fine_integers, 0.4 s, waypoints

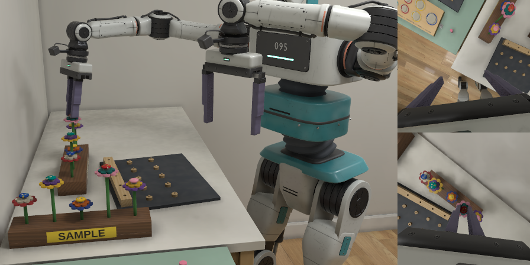R 574 -492 185, 16 1 -99, 3 -100 -1, 21. L 460 138 281, 0 0 -100, 17 -99 0, 128. Camera 1198 937 602, -60 -74 -30, -78 62 1
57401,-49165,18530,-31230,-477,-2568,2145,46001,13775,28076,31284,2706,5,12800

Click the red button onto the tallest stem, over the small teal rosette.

57268,-49189,18556,-31282,-473,-2524,1268,45989,13734,28130,31283,2699,15,12800
